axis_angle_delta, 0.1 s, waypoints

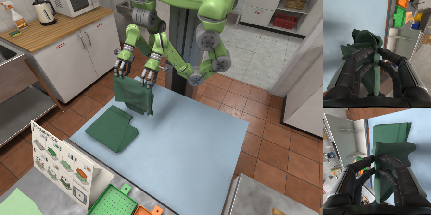R 375 -171 1138, 67 6 -74, -74 -7 -67, 1, tips 18 -9 146, 18 8 144, -18 8 146, -18 -9 147. L 356 10 1140, 67 6 -74, 74 7 67, 1, tips 18 6 146, 18 -11 145, -18 -9 146, -18 8 146. Base. Camera 862 461 1764, -53 -36 -77, -57 82 1

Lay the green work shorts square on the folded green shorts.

right position: 0.0 0.0 0.0; rotation: -0.88 -0.47 -0.13 0.4; gripper: 0.0; thumb: 0.0 2.9 -1.8; index: 0.0 -3.6 -2.4; middle: 0.0 -4.0 -2.8; ring: 0.0 4.2 -3.0
left position: 0.0 0.0 0.0; rotation: 0.51 -0.82 0.25 0.1; gripper: 0.0; thumb: 0.0 -2.6 -1.8; index: 0.0 3.8 -2.6; middle: 0.0 4.0 -2.9; ring: 0.0 -4.0 -2.9
base: 0.1 -0.4 -0.2
